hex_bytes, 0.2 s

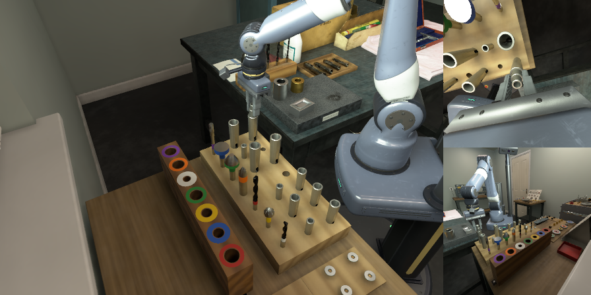R 63 557 783, -1 100 0, -45 0 89, 24. Base. Camera 1506, -4 67 74, 100 6 0

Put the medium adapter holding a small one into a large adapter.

7F67FD861800800800E2E800800800
